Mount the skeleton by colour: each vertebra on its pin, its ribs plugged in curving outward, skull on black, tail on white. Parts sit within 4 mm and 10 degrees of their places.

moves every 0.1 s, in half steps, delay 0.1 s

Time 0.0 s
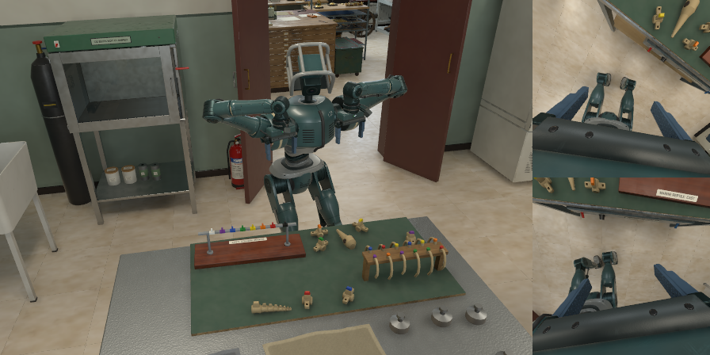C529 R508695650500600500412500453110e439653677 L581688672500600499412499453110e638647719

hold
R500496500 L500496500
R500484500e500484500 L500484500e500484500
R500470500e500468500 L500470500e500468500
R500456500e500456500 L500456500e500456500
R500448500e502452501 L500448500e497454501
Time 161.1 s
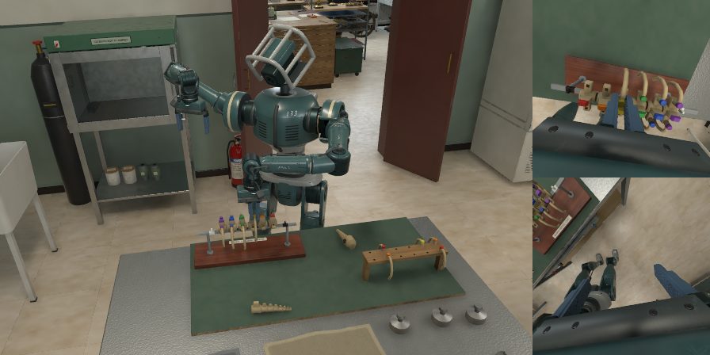C529 R420666654500600500407500536110e394625723 L480719574500600496401500489011e555669586

L497510501500498500500
hold
hold
hold
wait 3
L500504500
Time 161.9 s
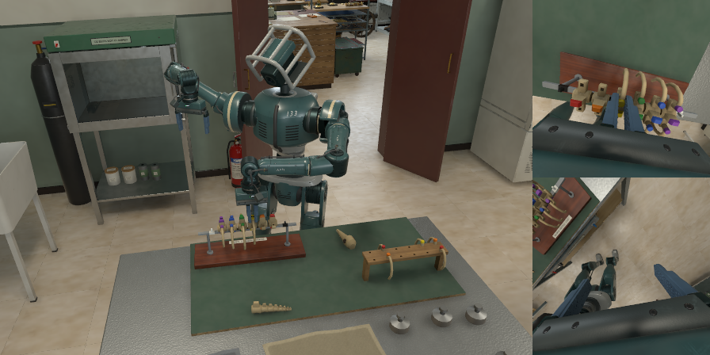C529 R420666653500600500407500536110e394625723 L479721574500600496401499487011e554671586

L501508498498502499500
L501510498498504499500
L498510499
L499512502
L500512500
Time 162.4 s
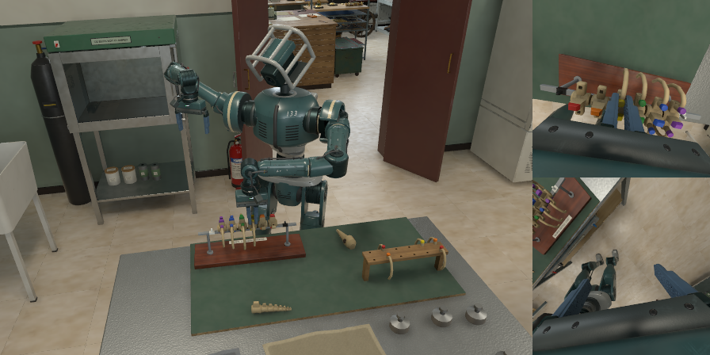C529 R420666653500600500407500536110e394625723 L479724574500600495401500489011e554671586

L500512500
L500510500
L500512500
L500512500
L500510500
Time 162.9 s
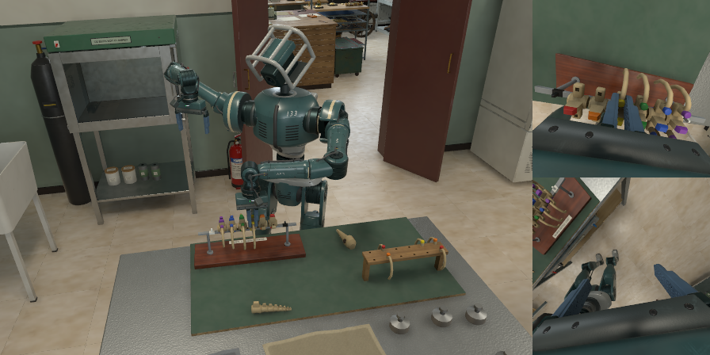C529 R420666653500600500407500536110e394625723 L479727574500600495401500488011e554673586

L500504500
hold
hold
L500500500
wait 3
L500500500500500500517
hold
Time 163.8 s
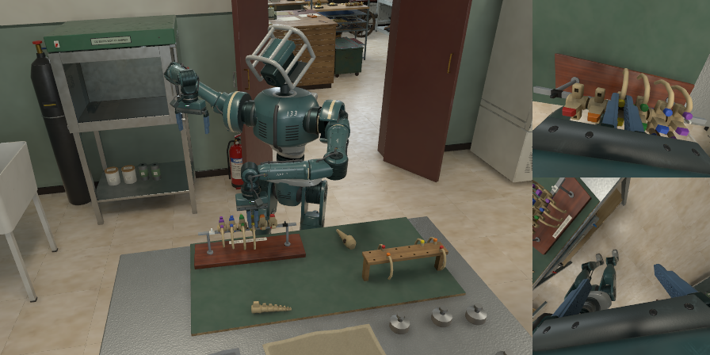C529 R420666654500600500407500536110e394625723 L479727574500600495401500488012e554673586

hold
hold
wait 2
L500488500
L503472499
L510444499
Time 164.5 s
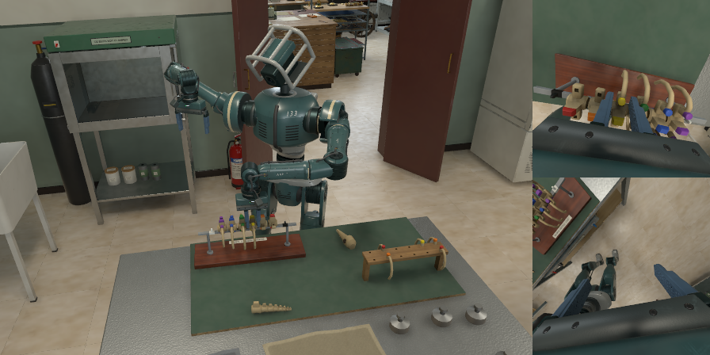C529 R420666653500600500407500536110e394625723 L479726574500600495401500488028e554673586

L523424497
L560426492
L597448486
L622480484502498501500e616488502
L627504483503498499500
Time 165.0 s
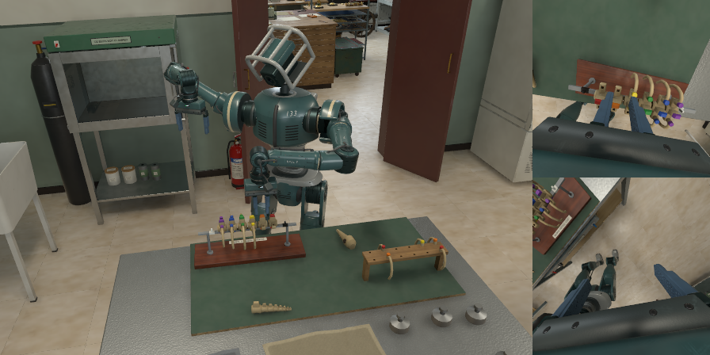C529 R420666654500600500407500536110e394625723 L491711573500600495401499488028e565667585

L630516482
L629520484
L631520485503498499500
L631520485
L629520484
